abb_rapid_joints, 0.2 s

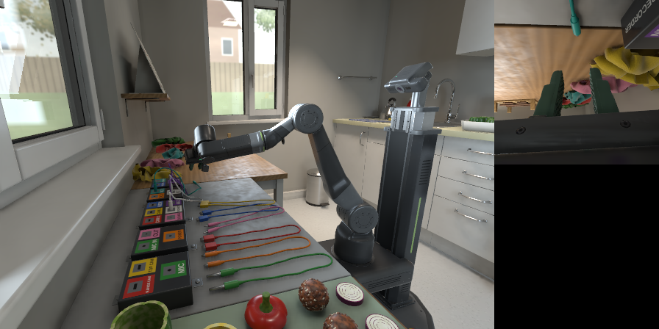R joints 13 37 63 -48 66 -99, 644 -333 834, 14 -73 -67, 98 20 0, 28. Torso joints 96. Base. Camera 712 714 1103, -27 -93 -25, -96 28 -2
MoveAbsJ [12.8,37.2,62.8,-48.2,65.5,-99.0], vmax, fine, tool0;
g_MoveTo 28.3;
Set_torso [96.2];
Set_base [0.0,0.0,0.0];

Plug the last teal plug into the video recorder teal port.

MoveAbsJ [12.8,37.8,62.7,-48.4,65.0,-98.3], vmax, fine, tool0;
